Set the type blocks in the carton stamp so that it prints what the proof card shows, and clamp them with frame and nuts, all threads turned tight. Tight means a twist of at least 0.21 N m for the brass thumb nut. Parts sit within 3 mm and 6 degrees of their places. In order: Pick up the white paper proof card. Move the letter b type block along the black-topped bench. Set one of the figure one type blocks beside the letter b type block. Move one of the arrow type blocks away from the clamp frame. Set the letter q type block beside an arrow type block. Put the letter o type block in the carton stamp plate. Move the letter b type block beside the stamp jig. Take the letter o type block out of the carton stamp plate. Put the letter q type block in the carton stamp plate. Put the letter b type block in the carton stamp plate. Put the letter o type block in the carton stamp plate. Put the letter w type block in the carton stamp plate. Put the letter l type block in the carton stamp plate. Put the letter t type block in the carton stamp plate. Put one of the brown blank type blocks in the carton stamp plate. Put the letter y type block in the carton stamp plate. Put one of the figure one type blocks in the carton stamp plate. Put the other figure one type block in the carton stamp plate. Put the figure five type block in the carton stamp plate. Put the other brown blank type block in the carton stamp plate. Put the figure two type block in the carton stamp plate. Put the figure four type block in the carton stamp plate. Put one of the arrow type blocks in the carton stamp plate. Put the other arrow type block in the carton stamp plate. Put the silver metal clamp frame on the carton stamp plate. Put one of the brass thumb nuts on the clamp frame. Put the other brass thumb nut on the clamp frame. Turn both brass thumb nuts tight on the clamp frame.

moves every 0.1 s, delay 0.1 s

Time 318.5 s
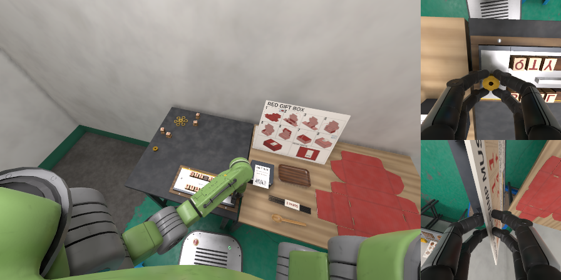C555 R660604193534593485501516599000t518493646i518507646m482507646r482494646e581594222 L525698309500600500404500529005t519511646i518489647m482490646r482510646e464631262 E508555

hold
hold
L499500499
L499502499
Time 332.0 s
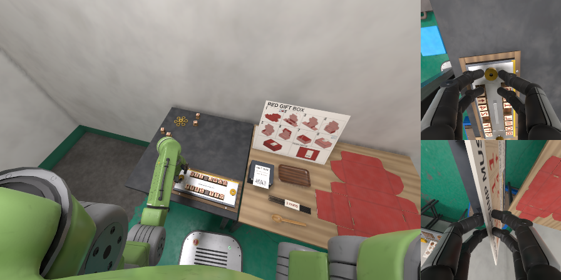C555 R660604193534593485501516599000t518493646i518507646m482507646r482494646e581594222 L458688329500600500543499590023t518520647i518480647m482480647r482520647e449636253 E508555

hold
L498500500500500500500
B500500495
B500500481
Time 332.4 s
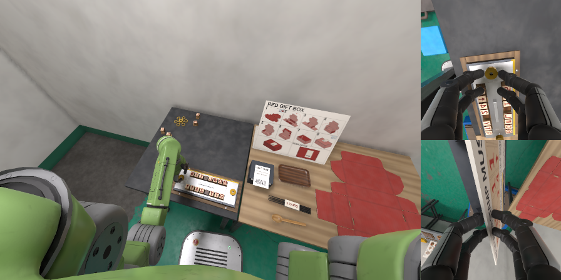C555 R660604193534593485501516599000t519493646i518507646m482507646r482494646e581594222 L458688329500600500543500590023t518520647i518480647m482480647r482520647e449635253 E508555

B500500464
L500500499 B500500455
B500500457
B500500470
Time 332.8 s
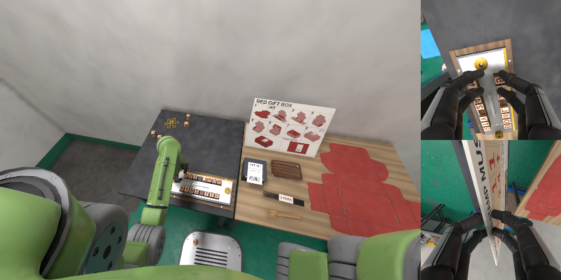C555 R660604192534593485501516599000t519493646i518507646m482507646r482494646e581594221 L458688329500600500543500590023t518520647i518480647m482480647r482520647e449635254 E508555

hold
hold
hold
hold
